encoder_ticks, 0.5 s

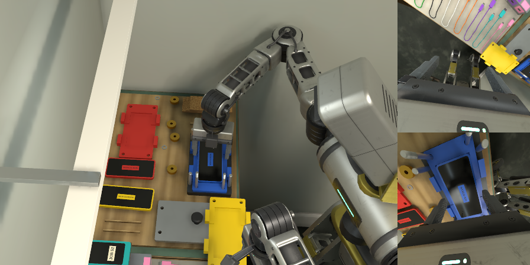R joints 79 100 -88 130 -94 82 -34, 276 -393 888, 0 0 -100, -90 43 0, 83. L joints 109 30 -81 111 -67 101 -95, 347 75 1076, 0 0 -100, 0 -100 0, 110. Torso joints 378. Base. Camera 655 486 2103, -23 -60 -76, -95 31 4
2944,3183,1048,3524,975,2981,1656,83,3292,2388,1125,3310,1282,3194,962,110,378,0,0,2048

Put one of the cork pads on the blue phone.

2987,3239,1134,3498,1057,3081,1793,71,3292,2387,1125,3310,1282,3193,962,110,378,0,0,2048
